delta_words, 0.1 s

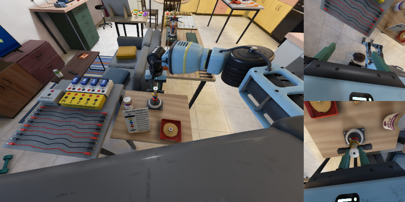R 22 466 420, 0 100 -1, -100 0 5, 26. L -458 142 64, 0 100 0, 99 0 16, 110. Base. Head -9 55. Camera 652, 0 82 57, 100 0 0

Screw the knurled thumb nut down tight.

R left 1 cw 29 close 12 L right 0 B500500500
